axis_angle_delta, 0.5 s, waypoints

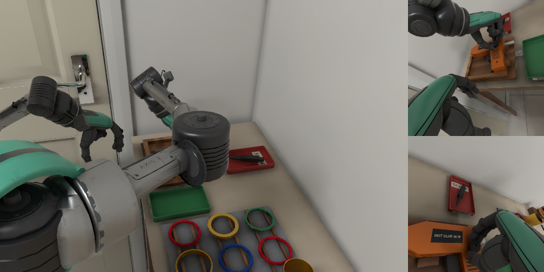R 564 -102 58, -2 -1 -100, 29 -96 1, 19, tips 13 29 124, 24 61 125, 6 64 125, -10 42 57, -22 41 51. L 407 49 93, 0 0 -100, -98 18 0, 66, tips 15 -6 124, 24 -88 125, 7 -87 125, -10 -40 66, -21 -39 59. Base. Camera -71 -519 659, 70 41 -58, 53 -85 3

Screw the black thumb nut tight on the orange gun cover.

right position: 0.0 0.0 0.2; rotation: 0.13 0.02 -0.99 0.5; gripper: 3.8; thumb: 0.0 -1.1 0.0; index: 0.0 1.4 0.0; middle: 0.0 1.1 0.0; ring: 0.0 -0.2 0.2; little: 0.0 -0.1 0.4
left position: 0.0 0.0 0.0; gripper: 6.7; thumb: 0.0 0.0 0.0; index: 0.0 0.0 0.0; middle: 0.0 -0.1 0.0; ring: 0.0 0.0 -0.1; little: 0.0 0.0 0.0
base: 0.0 0.0 0.0
